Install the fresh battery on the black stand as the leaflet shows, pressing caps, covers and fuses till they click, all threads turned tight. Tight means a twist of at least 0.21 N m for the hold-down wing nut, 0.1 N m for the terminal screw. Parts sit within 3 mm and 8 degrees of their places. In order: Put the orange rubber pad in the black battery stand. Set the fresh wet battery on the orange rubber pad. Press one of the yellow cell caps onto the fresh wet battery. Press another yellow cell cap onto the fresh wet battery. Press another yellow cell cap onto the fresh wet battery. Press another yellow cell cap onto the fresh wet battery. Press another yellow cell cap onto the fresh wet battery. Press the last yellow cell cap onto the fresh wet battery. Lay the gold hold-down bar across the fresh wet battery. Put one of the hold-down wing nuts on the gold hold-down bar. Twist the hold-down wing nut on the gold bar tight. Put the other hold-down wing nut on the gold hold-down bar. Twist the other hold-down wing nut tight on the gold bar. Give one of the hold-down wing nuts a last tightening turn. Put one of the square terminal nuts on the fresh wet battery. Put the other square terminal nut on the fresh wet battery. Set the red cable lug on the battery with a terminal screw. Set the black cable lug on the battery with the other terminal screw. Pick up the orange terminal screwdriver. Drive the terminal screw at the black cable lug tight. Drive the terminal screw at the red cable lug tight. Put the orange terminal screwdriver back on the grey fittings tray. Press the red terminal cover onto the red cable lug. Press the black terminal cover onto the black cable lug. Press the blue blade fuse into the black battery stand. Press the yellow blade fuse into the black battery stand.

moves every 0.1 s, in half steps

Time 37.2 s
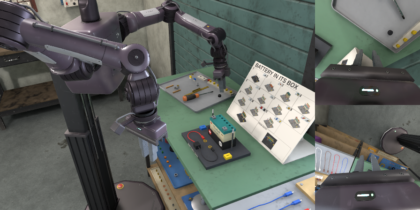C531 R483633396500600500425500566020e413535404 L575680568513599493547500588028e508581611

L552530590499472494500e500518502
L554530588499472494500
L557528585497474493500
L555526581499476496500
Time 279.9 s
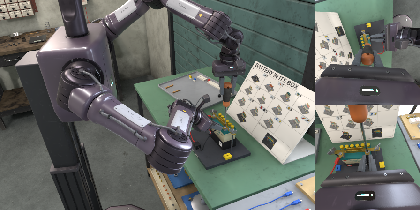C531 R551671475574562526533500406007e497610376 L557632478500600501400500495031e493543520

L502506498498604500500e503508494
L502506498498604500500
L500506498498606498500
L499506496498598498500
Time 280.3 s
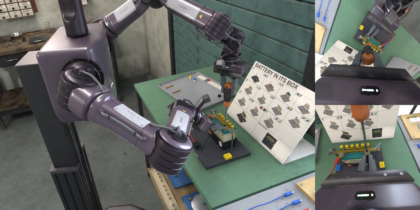C531 R551671475574562526533500406007e497610376 L558632477500600500432500573031e492541518

L498506498500562500500
hold
hold
L496506501498502500500
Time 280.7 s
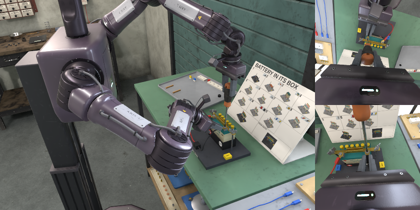C531 R551671475574562526533500406007e497610376 L558632477500600501454499589031e490540516

hold
L498504502
L498498502
L496490501500498500500
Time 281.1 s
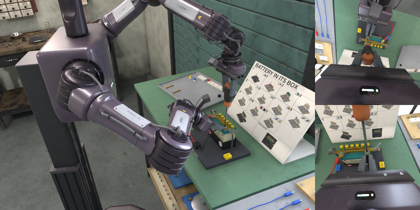C531 R551671475574562526533500406007e497610376 L558632477500600500455500589031e490540516

L496488501500480498500
L495492503498458500500
L495498505498430500500
L495500505500408500500
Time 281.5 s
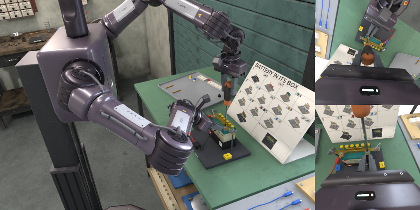C531 R551671475574562526533500406007e497610376 L558631477500600500429500571031e491541518

L493500505500398500500
L491498505500396500500
L492498503500396500500
L492498503500394500500
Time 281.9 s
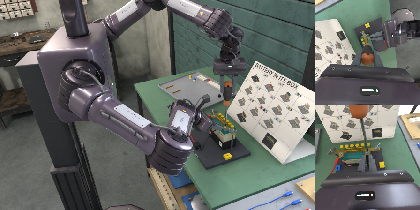C531 R551671475574562526533500406007e497610376 L557631478500600500400500500031e494545522

L492500501500394500500
L492500501500396500500e512520502
L492498499500396500500e505508495
L492498499500394500500e501502492
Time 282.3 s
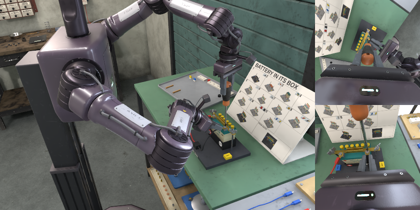C531 R551671475574562526533500406007e497610376 L556631477500600500430500428031e496548523

L492498497500394500500e501504492
L494498497500394500500e503506490
L496498497500396500500e502504488
L496500497500396500500e502504488
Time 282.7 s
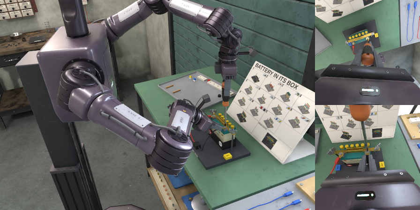C531 R551671475574562526533500406007e497610376 L555631476500600500503500400031e496548523

L498498498500394498500e504506488
L498498498500394500500e504508488
L500498498500394500500e502506486
L500500498500394500500e502504486
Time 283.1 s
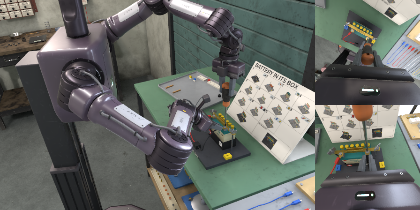C531 R551671475574562526533500406007e497610376 L556631475500600500574500432031e496549522

L500498500500394500500e504506488
L500498502500394500500e504508488
L502500502500394500500e502508488
L502500502500400500500e502508488
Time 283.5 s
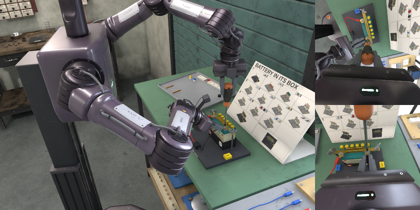C531 R551671475574562526533500406007e497610376 L557631475500600500600500496031e496549520

L500498502500424500500e501504490
L498498502500452500500
L497500504500476500500
L497504504
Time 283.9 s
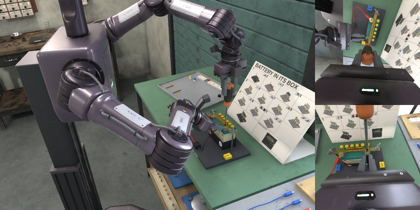C531 R551671475574562526533500406007e497610376 L557631475500600500589500545031e497550520

L498508502
L496510501500508500500
L494506501500544498500
L492506501498584498500
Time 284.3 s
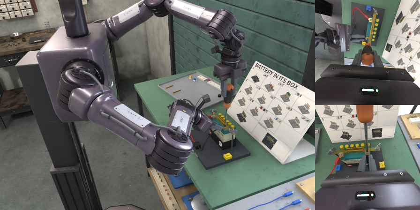C531 R551671475574562526533500406007e497610376 L557632475500600500594500533031e497549520

L493506503498604500500
L493506503500608500500
L493506503500608500500
L493506503500606498500
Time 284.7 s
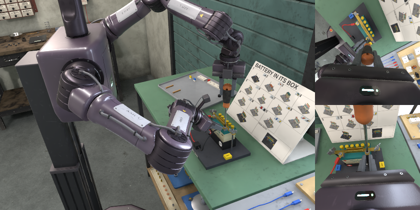C531 R551671475574561526533500406007e497610376 L556632475499600500590501457031e494545519

L493506505500606498500e496494499
L495506505500608498500
L497506508498608500500e502502502
L497506508498608500500e505506505
